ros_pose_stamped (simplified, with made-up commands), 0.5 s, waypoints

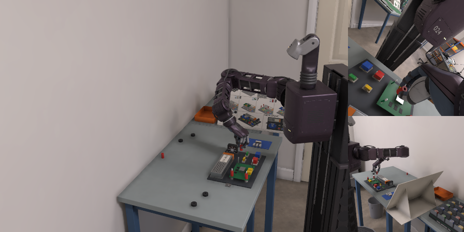R 290 -112 128, 0 0 -100, -83 55 0, 6, tips 12 29 104, 20 48 105, 5 47 105, -8 36 47, -18 35 43. Base. Camera 684 1415 992, -5 -91 -41, -100 8 -5
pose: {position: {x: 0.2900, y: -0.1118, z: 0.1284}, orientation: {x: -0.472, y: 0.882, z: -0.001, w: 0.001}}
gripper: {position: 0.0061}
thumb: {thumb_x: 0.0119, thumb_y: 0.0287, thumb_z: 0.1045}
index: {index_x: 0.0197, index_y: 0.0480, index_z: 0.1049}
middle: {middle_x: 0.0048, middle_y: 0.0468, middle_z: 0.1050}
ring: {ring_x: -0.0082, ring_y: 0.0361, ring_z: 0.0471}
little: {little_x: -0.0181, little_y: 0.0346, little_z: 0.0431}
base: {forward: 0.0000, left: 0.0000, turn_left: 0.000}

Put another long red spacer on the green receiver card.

pose: {position: {x: 0.2408, y: -0.0899, z: 0.0985}, orientation: {x: -0.608, y: 0.794, z: 0.000, w: -0.003}}
gripper: {position: 0.0000}
thumb: {thumb_x: 0.0131, thumb_y: 0.0359, thumb_z: 0.1021}
index: {index_x: 0.0190, index_y: 0.0451, index_z: 0.1037}
middle: {middle_x: 0.0046, middle_y: 0.0421, middle_z: 0.1030}
ring: {ring_x: -0.0083, ring_y: 0.0362, ring_z: 0.0468}
little: {little_x: -0.0179, little_y: 0.0347, little_z: 0.0431}
base: {forward: 0.0003, left: -0.0001, turn_left: 0.000}
